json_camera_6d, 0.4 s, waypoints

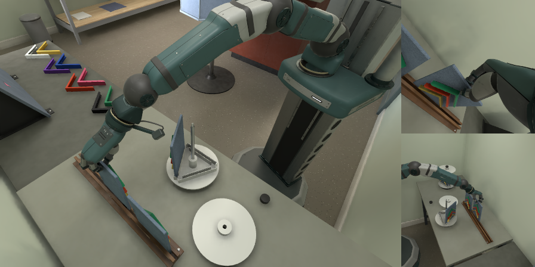R -261 82 552, -33 53 78, -64 48 -60, 3, tips 15 37 124, 20 54 125, 4 55 124. Base. Camera 706, 3 -66 -75
{"arm": {"position": [-0.261, 0.082, 0.552], "rotation": [0.697, 0.694, -0.181, -0.636, 0.482, -0.602], "gripper": 0.003, "thumb": [0.015, 0.037, 0.124], "index": [0.020, 0.054, 0.125], "middle": [0.004, 0.055, 0.124]}, "base": [0.000, 0.000, 0.000]}

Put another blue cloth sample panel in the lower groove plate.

{"arm": {"position": [-0.258, 0.079, 0.551], "rotation": [0.696, 0.695, -0.180, -0.636, 0.480, -0.605], "gripper": 0.000, "thumb": [0.017, 0.054, 0.118], "index": [0.020, 0.042, 0.120], "middle": [0.004, 0.050, 0.122]}, "base": [-0.035, 0.000, 0.000]}
